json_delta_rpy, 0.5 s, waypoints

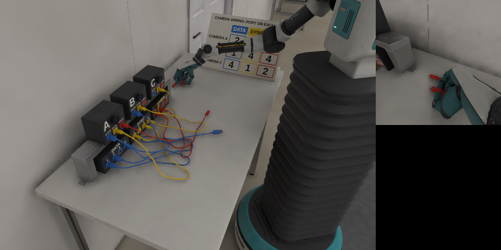R 519 -469 0, 23 46 -86, 90 -44 0, 2, tips 18 34 106, 19 57 108, 6 44 66, -10 42 59, -21 41 53. Base. Camera 720 769 722, -15 -77 -62, -98 18 1

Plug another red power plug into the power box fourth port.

{"arm": {"position": {"x": -9.1, "y": 7.2, "z": 55.1}, "rotation": {"roll": -0.2, "pitch": 3.7, "yaw": -7.1}, "grip": 0.00, "thumb": {"thumb_x": 0.0, "thumb_y": 5.0, "thumb_z": -2.0}, "index": {"index_x": 1.3, "index_y": -6.3, "index_z": -1.9}, "middle": {"middle_x": 0.0, "middle_y": 0.0, "middle_z": -3.0}, "ring": {"ring_x": 0.4, "ring_y": 0.6, "ring_z": -2.4}, "little": {"little_x": 0.2, "little_y": 0.6, "little_z": -1.5}}, "base": {"forward": 0.0, "left": -0.1, "turn_left": 0.0}}
